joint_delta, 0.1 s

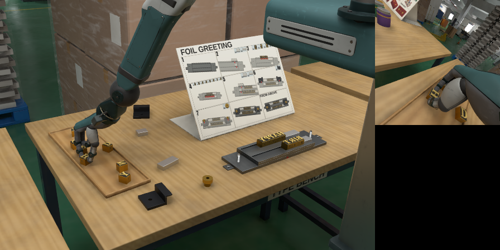R joints -36 96 56 -11 17, 574 402 878, -7 17 -98, 92 38 0, 9, tips 15 29 124, 15 62 125, 6 44 71. Torso joints 969. Base. Camera -409 705 1450, 76 -49 -43, -54 -84 1

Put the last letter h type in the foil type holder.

R491495498516354491t500503499i500496499m500500499 B500500500
